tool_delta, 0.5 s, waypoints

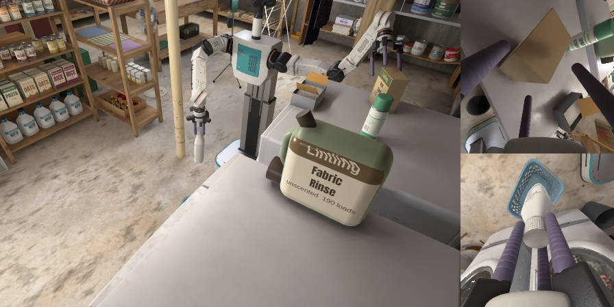R -132 1096 1465, 0 100 0, 10 0 99, 42. L 757 571 1308, -1 66 -75, -51 -65 -56, 116. Camera 2111, 3 65 76, 100 -5 0

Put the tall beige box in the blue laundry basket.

R500501497500500500490 L501498572500500500500
